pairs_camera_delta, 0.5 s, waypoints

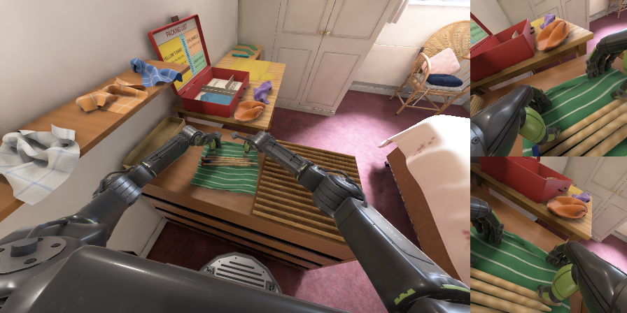R 52 -28 801, -25 57 78, 16 -77 61, 51, tips 15 14 124, 21 80 125, 4 80 125, -13 80 122, -27 83 109. L -91 -34 809, 25 65 72, -15 76 -63, 44, tips 15 -18 124, 21 -77 125, 4 -77 125, -13 -76 122, -28 -80 109. Base. Head 12 50. Camera 1308, 0 -64 -77

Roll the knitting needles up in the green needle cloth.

R: position x=-2 y=+5 z=-3 rotation rx=+0.2 ry=+1.4 rz=+1.8 grip=+13 thumb thumb_x=+0 thumb_y=-6 thumb_z=+0 index index_x=+0 index_y=+7 index_z=+0 middle middle_x=+0 middle_y=+7 middle_z=+0 ring ring_x=+0 ring_y=+7 ring_z=+0 little little_x=+0 little_y=+5 little_z=+0 | L: position x=-2 y=+3 z=-3 rotation rx=+0.4 ry=+1.7 rz=+1.5 grip=+13 thumb thumb_x=+0 thumb_y=+8 thumb_z=+0 index index_x=+0 index_y=-6 index_z=+0 middle middle_x=+0 middle_y=-6 middle_z=+0 ring ring_x=+0 ring_y=-7 ring_z=+0 little little_x=+1 little_y=-4 little_z=+0 | base forward=+0 left=+0 turn_left=+0.0 | head pan=-0.1 tilt=+0.0
